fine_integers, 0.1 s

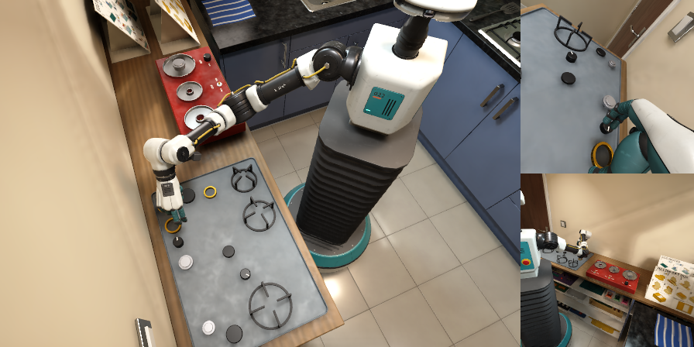R 501 -488 1015, 0 0 -100, 84 54 0, 65, tips 15 6 124, 24 87 125, 6 87 125, -10 40 66, -21 39 59. Base. Camera 767 -86 1975, -45 -19 -87, -39 92 0
50054,-48799,101485,-15033,-27547,-5,6547,1534,647,12383,2399,8696,12541,636,8691,12522,-977,4018,6582,-2123,3909,5949,0,0,0

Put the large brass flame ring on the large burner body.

51675,-50173,99829,-17298,-26174,-29,6532,1541,653,12385,2391,8696,12481,632,8695,12518,-984,4045,6641,-2126,3932,6000,2,2,1
